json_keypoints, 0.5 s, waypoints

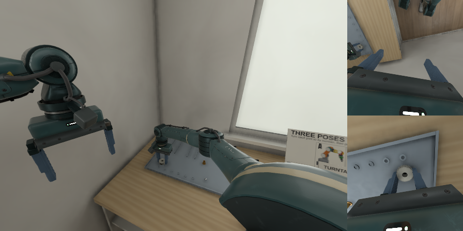R 575 -409 20, -1 0 -100, 90 44 0, 38. L 412 -65 356, 0 0 -100, 0 100 0, 110. Base. Camera 98 -62 575, 68 -62 -40, -67 -74 0
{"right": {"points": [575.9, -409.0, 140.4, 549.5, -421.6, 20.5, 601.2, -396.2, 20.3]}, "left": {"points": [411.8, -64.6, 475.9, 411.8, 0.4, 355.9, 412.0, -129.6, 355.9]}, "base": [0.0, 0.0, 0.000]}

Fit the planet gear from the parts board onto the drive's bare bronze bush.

{"right": {"points": [576.3, -408.3, 180.2, 553.4, -419.1, 60.3, 598.0, -397.2, 60.1]}, "base": [-0.2, -0.1, 0.000]}
